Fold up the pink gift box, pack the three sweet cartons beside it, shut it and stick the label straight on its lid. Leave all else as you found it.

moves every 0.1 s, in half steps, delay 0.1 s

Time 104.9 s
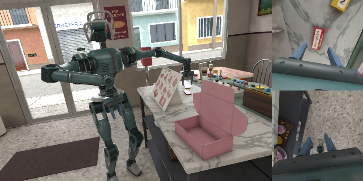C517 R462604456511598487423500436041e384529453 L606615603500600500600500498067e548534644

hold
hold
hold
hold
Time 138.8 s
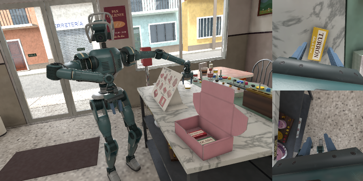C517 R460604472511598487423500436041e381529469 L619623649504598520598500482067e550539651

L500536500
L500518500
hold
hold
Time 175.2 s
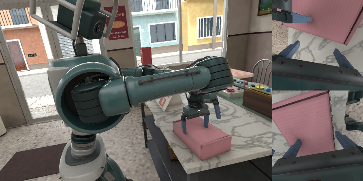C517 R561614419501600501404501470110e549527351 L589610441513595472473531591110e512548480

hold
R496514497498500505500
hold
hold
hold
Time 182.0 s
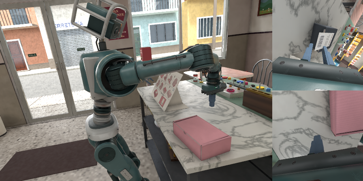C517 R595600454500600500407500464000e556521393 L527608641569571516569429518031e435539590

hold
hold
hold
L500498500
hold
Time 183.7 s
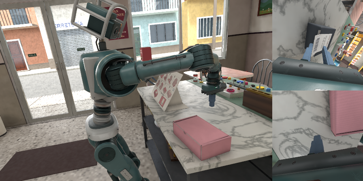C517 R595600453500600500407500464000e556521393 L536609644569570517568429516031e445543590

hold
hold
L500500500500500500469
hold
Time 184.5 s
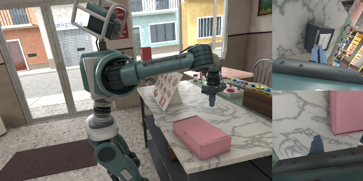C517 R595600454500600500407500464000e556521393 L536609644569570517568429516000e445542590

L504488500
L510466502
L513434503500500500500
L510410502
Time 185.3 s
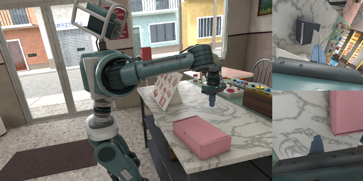C517 R595600453500600500407500464000e556521393 L534582643569571517569429517000e438535591

L434408457500498500500
L439418436500498500500
L462436414500498500500
L490456394500498500500
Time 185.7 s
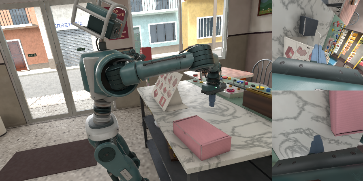C517 R595600454500600500407500464000e556521393 L522563632568570519568429518000e420531587

L512476380498498501500
L523486375498498501500
L527488378
L527488378500498500500
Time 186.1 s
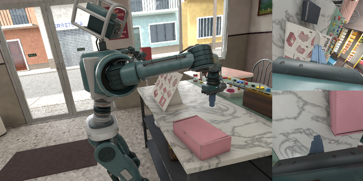C517 R595600454500600500407500464000e556521393 L524558607568571520568429519000e413531585

L527488378498496501500
L527488378497496499500
R498500487 L527488378
R493500468500498500500 L527488378500498500500
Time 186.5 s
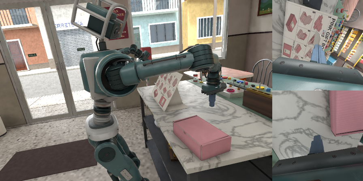C517 R595600453500600500407500464000e556521393 L530555581568571522567429521000e420530587

R490500453 L526488376500496500500
R490502449500498500500 L527486378
R490500449500496500500e495498471 L525488378498498501500e629478503
R490500449e486498453 L525488378498496501500
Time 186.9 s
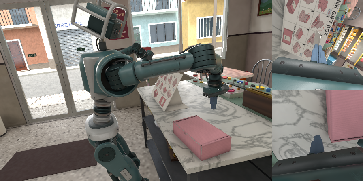C517 R594601444500600500407500463000e554521385 L535552555567570523567429522000e440531591

R491500460502498499500e487498460 L525486378
R496500478 L526488376497498499500
L527492378498498501500
L529494378500498500500e643466418
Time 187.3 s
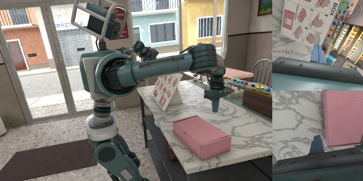C517 R592601437500600500408501461000e552520378 L540550529566571524566429524000e471524586

L531508378500498500500e622452408
L535528382499498498500e602448399
L538548392499498498500e590478402
L542564404498498501500e580512405
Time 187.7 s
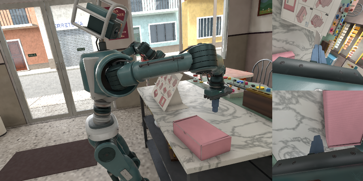C517 R592600437500600500408500461000e552520378 L548553505566570526566429525000e497515567

L544576409498498501500
L545580411498498501500
L543580412
L544580413500500500500
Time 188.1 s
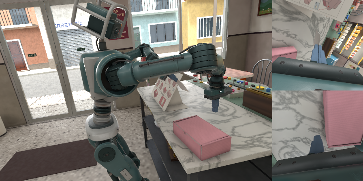C517 R592600437500600500408500461000e552520378 L557568486565571528565429527000e513519547

L533564432500500500500
L516532465
hold
hold
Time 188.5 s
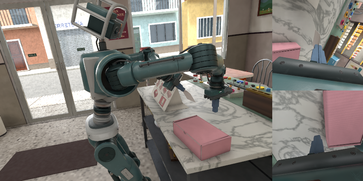C517 R592600437500600500408500461000e552520378 L562579474565570528565429527000e519527532

hold
hold
hold
B499497499
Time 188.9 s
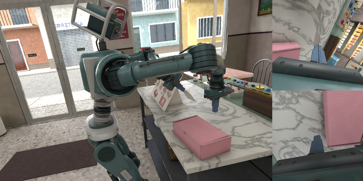C517 R592600437500600500408500461000e552520378 L562579474565571528565429527000e519527533

B498492497
B495485495
B493478493
B492473491
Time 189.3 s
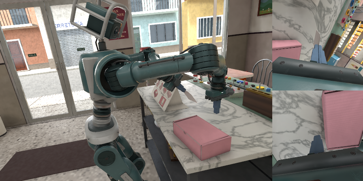C517 R592600431500600500407500462000e551520374 L563579469565571527566429526000e520527529

B491469490
L502502499 B490467489
B489465488
B489464488
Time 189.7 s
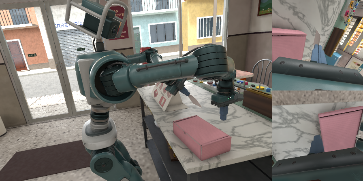C517 R592600413500600500406500465000e549520358 L563579452566571525566429524000e522527514

B489465488
B490468489
B491471490
B492475492
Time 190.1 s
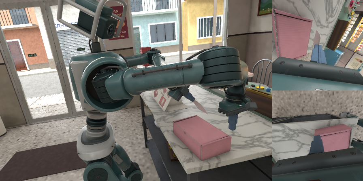C517 R590600393500600500405500468000e546520339 L563579432567571523567429522000e524527496

B494480494
B496486495
B498493497
hold
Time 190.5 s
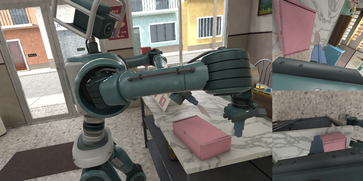C517 R589600382500600500405500470000e544520328 L563579422567571522568429521000e525527485

hold
L498528501
L496554497
L494566496
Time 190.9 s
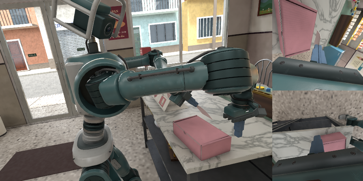C517 R589600382500600500405500470000e543520327 L563583422567571522568429521000e525528484

L495564498497500499500
L492564497
R497500508 L487562495
R483504551 L486556494
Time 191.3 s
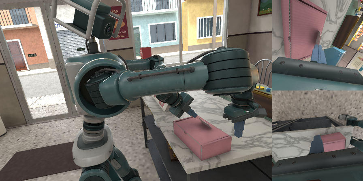C517 R589600382500600500405500470000e543520327 L561596422568571521567429522000e526535482

R468508598 L487548495
R460508622499500498500 L488542499
R459508625 L490536498
R458510623e522500594 L494520496
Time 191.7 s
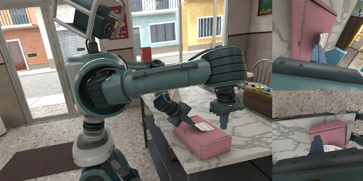C517 R583602403501600500405501470000e547520337 L558606421568571521567429521000e525542480

R461516615e516504590
R473536585502500499500e510518571
R485556552
R495556521
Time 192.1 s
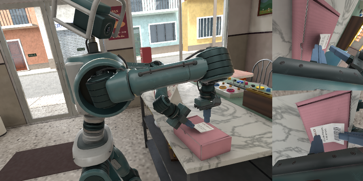C517 R575607424502600500405502470000e551522356 L558608421568571521567429521000e525543479

R498542505
R500522500
R502512499499500498500
hold
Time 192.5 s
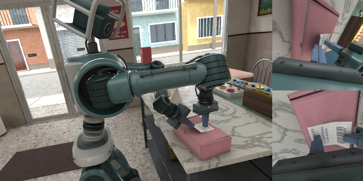C517 R575613425502600501405502470000e552526360 L558608421568570521567429521000e525543479

hold
L500502500498500501516
hold
hold
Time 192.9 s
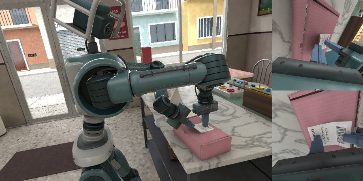C517 R575614425503600500405503470000e552526360 L558608420568571521567429521005e525543479

L500500500500500500500
hold
L495496498
L485492496
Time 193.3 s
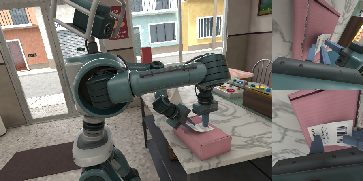C517 R575614426503600500405503470000e552526360 L557608420568571521567429521016e525543479

L465488488e502494486
R499508498 L448486485e505476473
R499498498 L442474500e506456486
R493486495 L442462522e504444500
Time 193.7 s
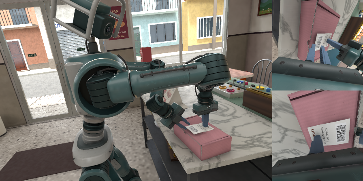C517 R575614426503600500405503470000e552526360 L549605418568571521567429521016e526541476

R468484489 L449464550e503446528
R445492483 L459472570e497438544
R455514486 L464476580e493442557
R481526494 L467476581
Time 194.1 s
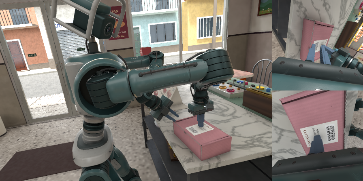C517 R567612423503600500405503470000e551523357 L539598429568571521567429521016e526529480

R495522498 L467478581
R499510498 L468480576
R497498499 L479488548
R492486497 L494496519
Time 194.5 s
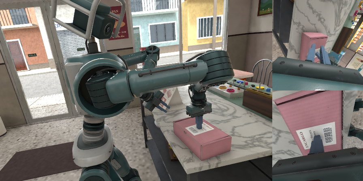C517 R567614423503600500405503470000e551524356 L531593445568571521567429522016e523522494

R468482489501500502500
R445492483
R453514485
R481526494
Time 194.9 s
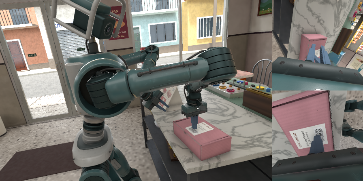C517 R559612420503600501405503470000e551522353 L531593446567571521567429522016e522522497

R496522497
R500510500
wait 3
L502500499
hold
hold
L502500499
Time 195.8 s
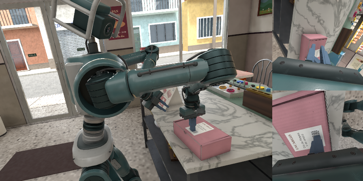C517 R558614420503600501405503470000e551523353 L531593446567571521567429522016e522522496

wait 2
R498486483501500502540 L502502499500500500540
R499462462501500502540e489468456 L502502499500500500540
R506452430500500500540 L500500500500500500540
R505462402500500500540 L498498501500500500540
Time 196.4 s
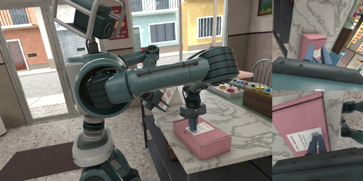C517 R558610416502600501405503470012e550520349 L532593446567571521567429522028e522522496

R506472386500500500540 L500500500500500500533
R507476383500500500540
R505476384
R504476382e431518387
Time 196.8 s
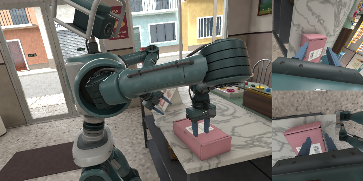C517 R559603394503600501405503470048e542516326 L532593446567571521567429521064e522522496

R506476381e424524395
R506480390e421530407
R504486431e448524445
R501496475
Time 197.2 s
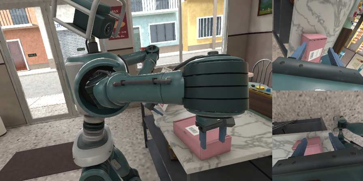C517 R560598369502600501405503470070e526520304 L532593446567571521567429522070e522522496

R502500499
R501502502500500500500
R500500500
R500500500
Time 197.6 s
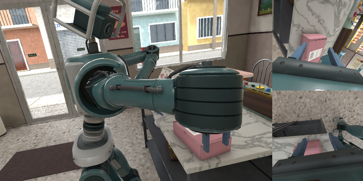C517 R561598366502600501405502470070e524522302 L532593446567571521567429522070e522522496

hold
hold
R502500499
hold
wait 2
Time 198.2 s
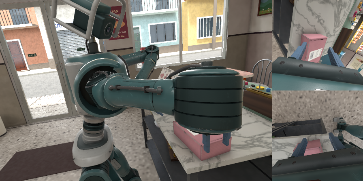C517 R561598366502600501405502470070e524522302 L532593446567571521567429522070e522522496

hold
hold
hold
hold
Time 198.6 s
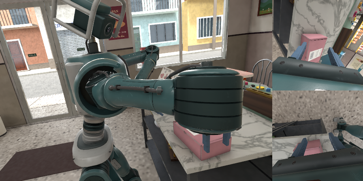C517 R561598366502600501405502470070e524522302 L532593446567571521567429522070e522522496

hold
hold
hold
hold
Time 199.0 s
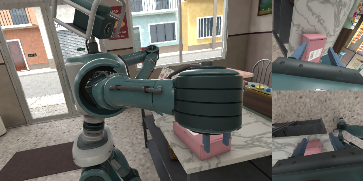C517 R561598366502600501405502470070e524522302 L532593446567571521567429522070e522522496

done
